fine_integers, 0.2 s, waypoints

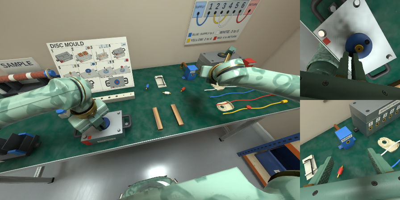R 553 -389 172, 76 -32 -56, -39 -92 -2, 77. L 401 149 90, 0 1 -100, 64 -77 -1, 8. Base. Head -12 51. Camera 184 -16 487, 62 -13 -78, -21 -98 0
55302,-38910,17250,25794,-5372,13660,7733,40063,14877,9014,-29475,-10668,-11,846,0,0,0,-2077,8889

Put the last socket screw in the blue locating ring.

55306,-38912,17247,25793,-5373,13659,7733,40106,14869,8569,-29479,-10678,-23,559,1,1,0,-2069,8891
